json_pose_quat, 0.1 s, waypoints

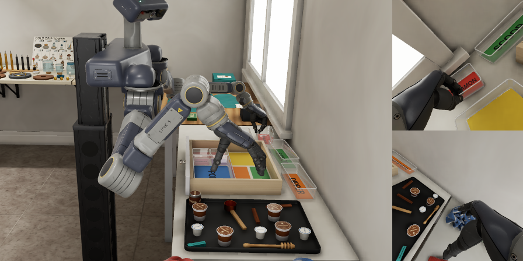R 350 -487 1069, 0 0 -100, 100 0 0, 96, tips 15 -12 123, 21 106 124, 4 106 125, -13 107 122, -28 104 102. L 577 511 828, 0 0 -100, -100 10 0, 0, tips 15 -42 124, 23 -54 125, 7 -53 125, -10 -41 59, -21 -40 54. Base. Camera 211 -1525 1531, 3 94 -33, 100 -2 2
{"right": {"position": [0.350, -0.487, 1.069], "rotation": [0.001, -0.707, -0.707, 0.000], "gripper": 0.096, "thumb": [0.015, -0.012, 0.123], "index": [0.021, 0.106, 0.124], "middle": [0.004, 0.106, 0.125], "ring": [-0.013, 0.107, 0.122], "little": [-0.028, 0.104, 0.102]}, "left": {"position": [0.577, 0.511, 0.828], "rotation": [0.002, -0.671, 0.741, 0.001], "gripper": 0.000, "thumb": [0.015, -0.042, 0.124], "index": [0.023, -0.054, 0.125], "middle": [0.007, -0.053, 0.125], "ring": [-0.010, -0.041, 0.059], "little": [-0.021, -0.040, 0.054]}, "base": [0.000, 0.000, 0.000]}

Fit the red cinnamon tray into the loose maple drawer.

{"left": {"position": [0.571, 0.507, 0.886], "rotation": [0.004, -0.674, 0.739, -0.003], "thumb": [0.021, -0.081, 0.099], "index": [0.019, -0.033, 0.115], "middle": [0.004, -0.035, 0.113], "ring": [-0.010, -0.042, 0.056], "little": [-0.021, -0.040, 0.053]}, "base": [-0.001, 0.000, 0.000]}
